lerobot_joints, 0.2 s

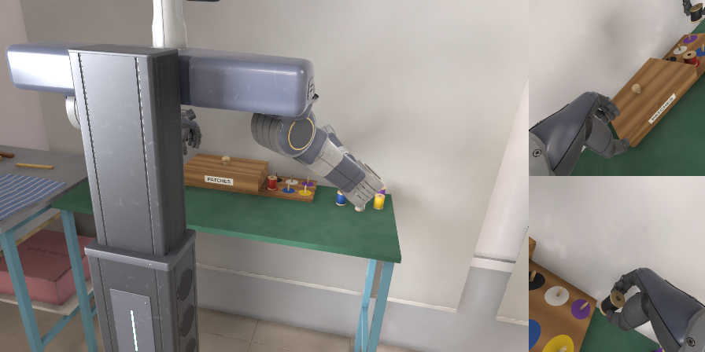R joints 39 55 -70 67 26 -42 31, 705 -240 102, 31 1 -95, 95 1 31, 28, tips 15 25 124, 24 68 126, 7 68 125, -10 42 56, -22 41 51. L joints 6 31 1 99 13 -89 -17, 561 212 163, 11 0 -99, -97 24 -10, 45, tips 15 -16 125, 20 -77 125, 4 -76 125, -12 -77 121, -27 -79 109. Torso joints 597. Base. Camera -645 -347 631, 89 21 -40, 24 -97 4
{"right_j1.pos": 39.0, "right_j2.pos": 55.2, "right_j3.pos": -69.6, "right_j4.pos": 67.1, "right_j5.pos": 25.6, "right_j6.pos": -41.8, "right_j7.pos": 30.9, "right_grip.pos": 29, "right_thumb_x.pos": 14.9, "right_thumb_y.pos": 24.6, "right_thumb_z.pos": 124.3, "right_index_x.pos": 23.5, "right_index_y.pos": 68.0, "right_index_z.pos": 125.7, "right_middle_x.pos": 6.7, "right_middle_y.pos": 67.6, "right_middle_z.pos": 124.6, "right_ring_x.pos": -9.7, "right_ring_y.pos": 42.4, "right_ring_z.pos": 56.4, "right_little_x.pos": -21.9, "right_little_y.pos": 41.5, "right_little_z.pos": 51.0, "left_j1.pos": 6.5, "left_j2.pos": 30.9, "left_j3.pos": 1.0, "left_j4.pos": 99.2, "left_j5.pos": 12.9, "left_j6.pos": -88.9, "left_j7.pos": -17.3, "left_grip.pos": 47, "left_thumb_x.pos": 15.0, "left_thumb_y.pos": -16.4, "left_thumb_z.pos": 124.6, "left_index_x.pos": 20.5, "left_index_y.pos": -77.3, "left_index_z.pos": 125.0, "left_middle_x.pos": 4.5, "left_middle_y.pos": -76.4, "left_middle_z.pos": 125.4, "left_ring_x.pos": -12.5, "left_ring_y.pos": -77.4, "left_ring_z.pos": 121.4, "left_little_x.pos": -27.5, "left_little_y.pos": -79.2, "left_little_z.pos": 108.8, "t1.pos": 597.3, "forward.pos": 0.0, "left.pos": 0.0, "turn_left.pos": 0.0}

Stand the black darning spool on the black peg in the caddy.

{"right_j1.pos": 33.8, "right_j2.pos": 54.8, "right_j3.pos": -68.6, "right_j4.pos": 68.7, "right_j5.pos": 19.9, "right_j6.pos": -45.8, "right_j7.pos": 37.3, "right_grip.pos": 14, "right_thumb_x.pos": 15.8, "right_thumb_y.pos": 32.6, "right_thumb_z.pos": 123.1, "right_index_x.pos": 22.9, "right_index_y.pos": 62.8, "right_index_z.pos": 124.7, "right_middle_x.pos": 6.6, "right_middle_y.pos": 64.7, "right_middle_z.pos": 124.1, "right_ring_x.pos": -9.9, "right_ring_y.pos": 41.8, "right_ring_z.pos": 56.8, "right_little_x.pos": -21.3, "right_little_y.pos": 40.7, "right_little_z.pos": 51.5, "left_j1.pos": 6.5, "left_j2.pos": 30.8, "left_j3.pos": 1.0, "left_j4.pos": 99.2, "left_j5.pos": 12.9, "left_j6.pos": -88.7, "left_j7.pos": -17.4, "left_grip.pos": 47, "left_thumb_x.pos": 15.2, "left_thumb_y.pos": -16.0, "left_thumb_z.pos": 124.8, "left_index_x.pos": 20.5, "left_index_y.pos": -77.7, "left_index_z.pos": 125.3, "left_middle_x.pos": 4.5, "left_middle_y.pos": -76.3, "left_middle_z.pos": 125.4, "left_ring_x.pos": -12.5, "left_ring_y.pos": -77.3, "left_ring_z.pos": 121.5, "left_little_x.pos": -27.6, "left_little_y.pos": -78.7, "left_little_z.pos": 108.9, "t1.pos": 598.0, "forward.pos": 0.0, "left.pos": 0.0, "turn_left.pos": 0.0}
